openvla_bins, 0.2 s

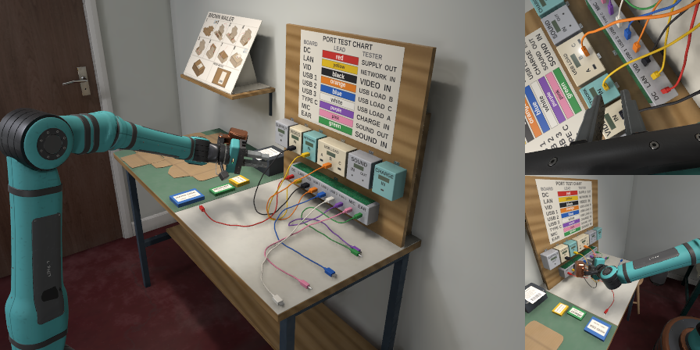R 7 -48 1457, 97 13 18, -22 74 63, 23. Base. Camera 781, -1 -90 -44

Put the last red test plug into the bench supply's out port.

125 128 130 145 110 143 53 128 128 128
